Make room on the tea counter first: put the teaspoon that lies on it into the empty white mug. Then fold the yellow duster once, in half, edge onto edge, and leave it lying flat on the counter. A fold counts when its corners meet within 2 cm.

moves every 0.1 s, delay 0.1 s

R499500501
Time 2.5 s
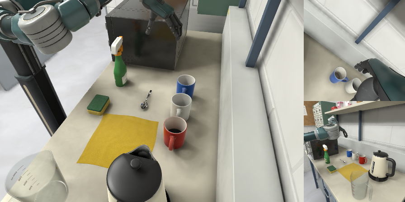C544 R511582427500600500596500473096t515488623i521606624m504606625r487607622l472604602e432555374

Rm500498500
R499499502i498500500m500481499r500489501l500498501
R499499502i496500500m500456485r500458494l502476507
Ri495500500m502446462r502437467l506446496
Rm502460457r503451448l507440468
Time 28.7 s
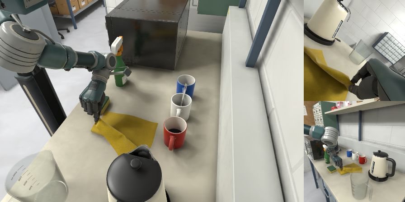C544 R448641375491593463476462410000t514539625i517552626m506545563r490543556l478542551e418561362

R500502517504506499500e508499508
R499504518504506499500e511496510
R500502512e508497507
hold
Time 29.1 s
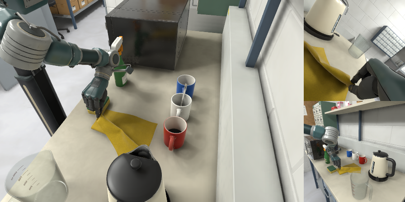C544 R448642381490594468469467411000t514539625i517552626m506545563r490543556l478542551e421560365

hold
hold
hold
R500504507501501500500e505498505
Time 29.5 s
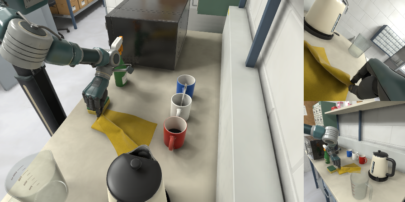C544 R448642381490594469469467411000t514539625i517552626m506545563r490543556l478542551e421560365

R501509512502502499500e510496510
R502512513503502499500e512497513
R502514512503502499500e510499512
R501513509503502499500e506502509
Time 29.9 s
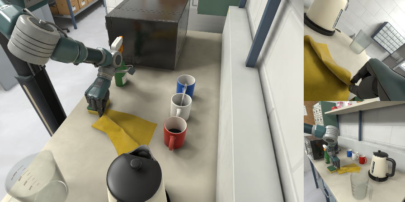C544 R449647386490596473466471410000t514539625i517552626m506545563r490543556l478542551e426559370

R500512506
R499507504
hold
hold
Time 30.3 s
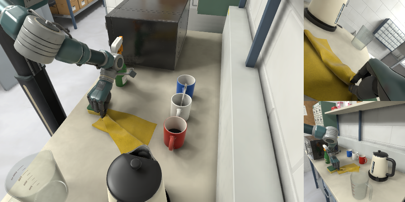C544 R450650387490596474465472410000t514539625i517552626m506545563r490543556l478542551e427561372

hold
R499498501t502511496i502490496m500500503r500499502l500499501
R499497501501500500500t501494499i499511501m500499506r500499504l500499503
R500497501t501483500i498519500m500499510r500497507l501497506
R500495500501500499500t501480500i498521499m500499508r500498507l501498507
R499492500502500499500t500486500m500500505
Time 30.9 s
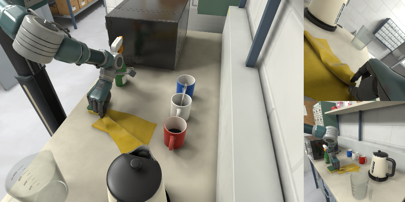C544 R450650387490596475465473410004t515533624i516561626m506544569r490541560l478540554e426560371

R499483499505500498500t500495500i500505500l500500502
R500474498508499497500i500501500r500500502l500500501
R503470492509494497500
R507473486509487497500
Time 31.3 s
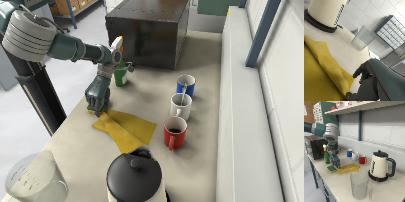C544 R450641386494598484466483408024t515520625i515574625m506543574r490540566l479539559e422551363

R512483481507480497500
R515493479505476497500
R515498478503475497500
R515498478503475497500
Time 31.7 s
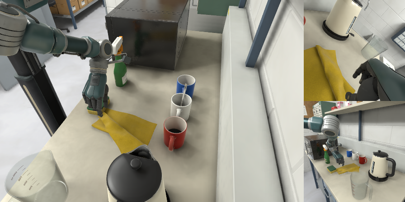C544 R456635377502600493495493400024t515520625i515574625m506544574r490540566l479539560e413543353

R515498478503474497500
R516498478503474497500e470493480
R515498478503475497500e466498480
R515498477503475497500e463502481
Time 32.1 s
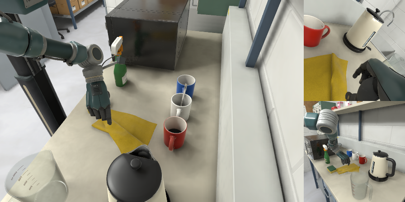C544 R462635368508600499532497405024t515520625i515574625m506544574r490540566l479539560e400539345

R516498477503475496500e463502483
R516498477504475496500e468500487
R516499478504474497500e472502490
R516500478503475497500e477507493
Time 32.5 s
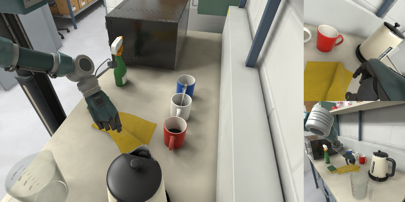C544 R468634359510599507561499421024t515520625i515574625m506544574r490540566l479539560e389539341

R514510480503478497500e487511497
R512520483503481497500e496513500
R507525490502488498500e503518503
R503522497
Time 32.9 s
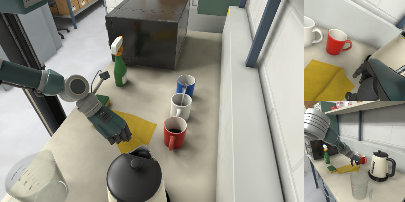C544 R475640349510598515585499448024t515520625i515574625m506544574r490540566l479539560e384545340

R500513501
R499504501500500499500
hold
hold
